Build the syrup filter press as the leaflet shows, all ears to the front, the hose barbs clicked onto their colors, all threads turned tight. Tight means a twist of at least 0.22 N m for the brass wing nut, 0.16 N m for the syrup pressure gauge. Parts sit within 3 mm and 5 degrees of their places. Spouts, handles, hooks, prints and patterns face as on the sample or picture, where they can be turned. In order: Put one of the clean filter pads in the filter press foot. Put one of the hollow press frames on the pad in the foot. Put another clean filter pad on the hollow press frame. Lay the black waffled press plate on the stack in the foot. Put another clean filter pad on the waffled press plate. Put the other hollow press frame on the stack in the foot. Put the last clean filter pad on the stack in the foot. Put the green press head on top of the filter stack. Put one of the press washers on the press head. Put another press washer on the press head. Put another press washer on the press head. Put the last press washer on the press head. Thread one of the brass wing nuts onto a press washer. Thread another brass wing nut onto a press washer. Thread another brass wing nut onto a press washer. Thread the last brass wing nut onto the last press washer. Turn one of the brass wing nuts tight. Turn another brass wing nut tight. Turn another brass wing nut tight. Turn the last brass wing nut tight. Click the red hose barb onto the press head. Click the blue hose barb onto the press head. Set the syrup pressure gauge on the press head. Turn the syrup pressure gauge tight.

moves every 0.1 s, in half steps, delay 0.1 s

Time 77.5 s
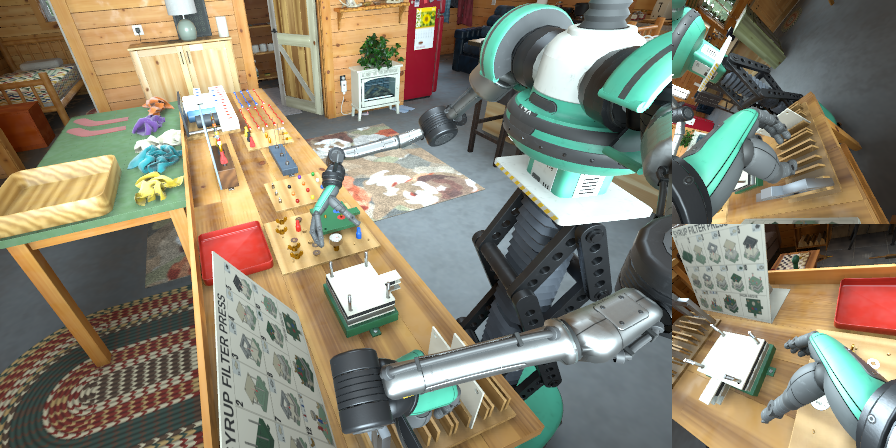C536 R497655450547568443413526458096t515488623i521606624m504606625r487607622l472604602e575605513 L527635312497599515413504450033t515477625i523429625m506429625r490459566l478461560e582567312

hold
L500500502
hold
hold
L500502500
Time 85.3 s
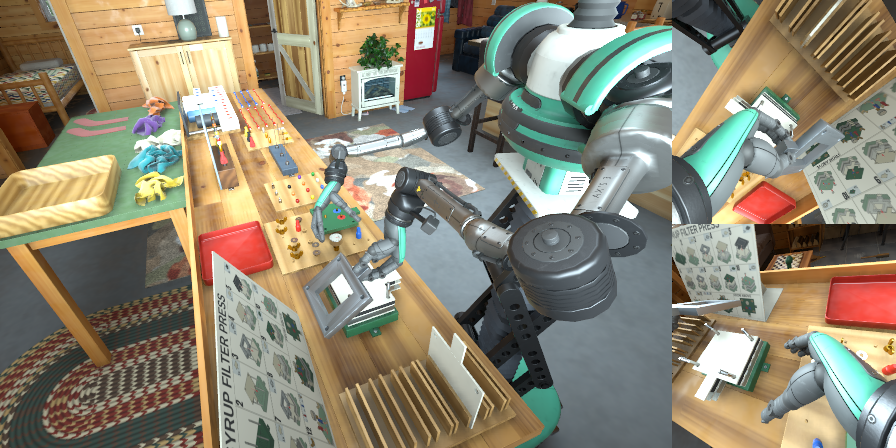C536 R498655454545568442411526462096t515488623i521606624m504606625r487607622l472604602e578605513 L512638395412543479457410492009t517467624i523442625m507443624r489457556l478458551e562578328

R499500488 L543520558485500542500
R499498488 L543522558483500543500
R499498488500498500500 L542524558483500543500
R500498490 L537526555484500540500e490550586
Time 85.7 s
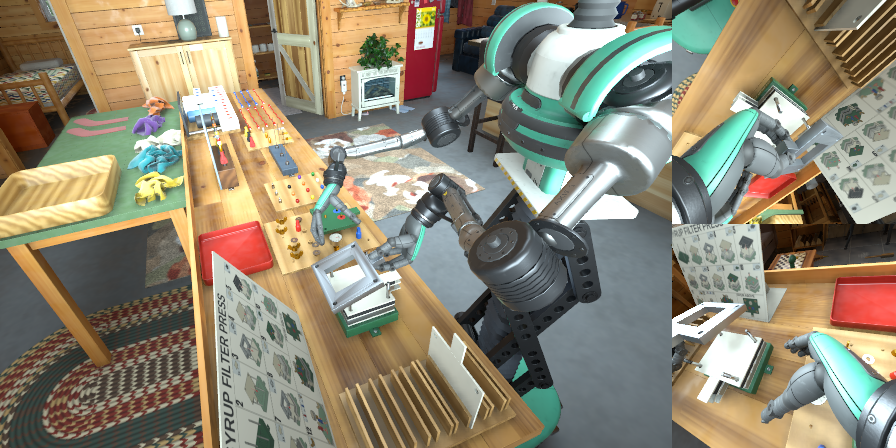C536 R498655452546568443412526460096t515488623i521606624m504606625r487607622l472604602e577605511 L521642407404513476486401503009t517467624i523442625m506443624r489457556l478458551e559591344

R500498492500498500500 L531530546487502536500e497542579
R501500494 L525532538490502529500
R501500494 L516526527492500520500
L509512512494500511500
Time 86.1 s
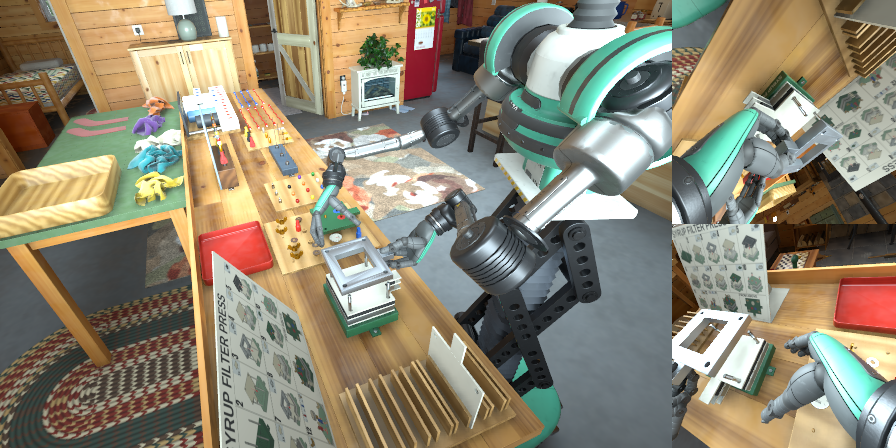C536 R497655450547568443413526459096t515488623i521606624m504606625r487607622l472604602e576605510 L526648416403491477506401511009t517467624i523442625m506443624r489457556l478458551e559599358

hold
hold
L500496498500500502500
hold
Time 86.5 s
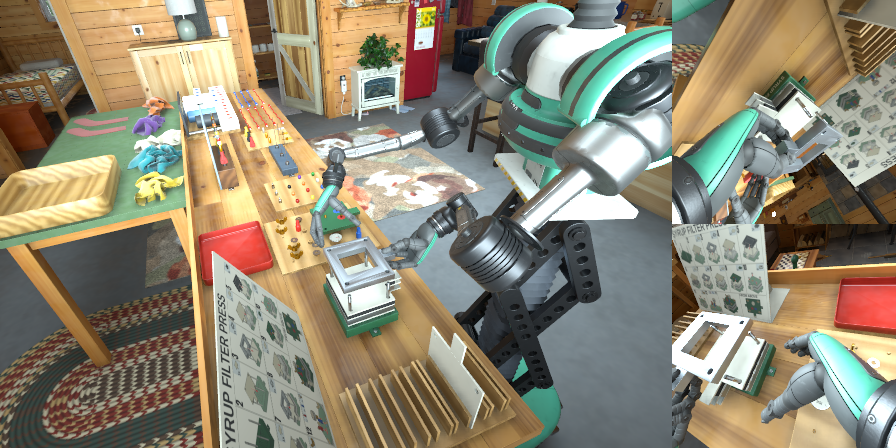C536 R497655450547568443413526459096t515488623i521606624m504606625r487607622l472604602e576605510 L527649416403490477508401511009t517467624i523442625m506443624r489457556l478458551e560599359

hold
Lt504449465i495527486m499523486
hold
hold
